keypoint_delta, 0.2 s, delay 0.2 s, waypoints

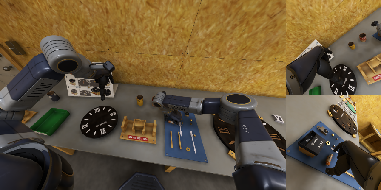R 207 593 348, 0 100 0, 99 0 -15, 46, tips 15 5 125, 15 89 125, 6 44 74, -10 40 66, -22 39 60. L -168 304 348, 1 100 0, -14 0 -99, 72, tips 15 12 123, 15 -105 124, 6 -44 75, -10 -40 66, -21 -39 60. Base. Camera 632, 0 70 71, 100 0 0

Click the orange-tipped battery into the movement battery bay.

R500512500504500499495500501t500500500i500500500m500500500r500500500l500500499 L500501500501499504500499496t500500500i500500501m500500500r500500500l499500500 B500500500
